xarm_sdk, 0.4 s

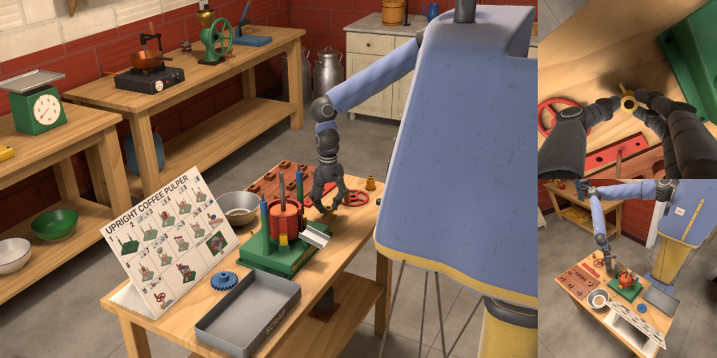R 545 -437 35, 0 -1 -100, 62 79 -1, 17, tips 0 -21 176, 15 19 178, -15 19 178. Base. Camera -177 1094 1057, 47 -75 -47, -86 -50 -6
arm.set_servo_cartesian([545.1, -436.7, 34.6, -179.7, 0.1, 141.8])
arm.set_gripper_position(97)
arm.move_thumb(0.0, -20.7, 176.1)
arm.move_index(15.2, 19.1, 177.6)
arm.move_middle(-15.2, 19.3, 177.7)
base.move(0.0, 0.0, 0.0)

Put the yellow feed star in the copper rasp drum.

arm.set_servo_cartesian([545.6, -436.6, 39.7, -179.8, 0.1, 141.8])
arm.set_gripper_position(12)
arm.move_thumb(0.0, -8.7, 171.1)
arm.move_index(15.2, 9.7, 174.7)
arm.move_middle(-15.2, 8.8, 173.8)
